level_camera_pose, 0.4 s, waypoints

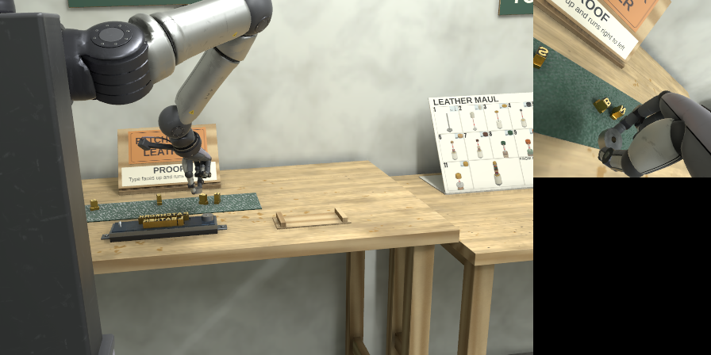R -178 367 1204, 1 100 0, 33 0 94, 11, tips 12 22 104, 13 55 105, 6 37 54, -9 36 47. Base. Camera 435, -1 28 96, 100 3 0
R455592551501600500533500594011t500500500i500500500m500500500r500500500 B500500500

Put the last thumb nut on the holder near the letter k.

R429592530500600500513500599000t501514496i502487496
